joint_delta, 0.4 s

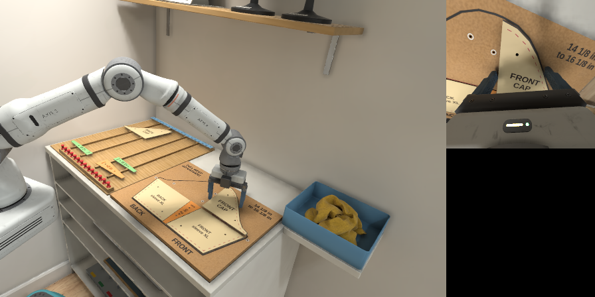R joints 54 57 70 0 53 -59, 452 -550 39, 0 -1 -100, 7 -100 1, 103. Torso joints 516. Base. Camera -355 -787 665, 85 28 -45, 36 -93 10

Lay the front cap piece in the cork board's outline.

R499510500500490501486
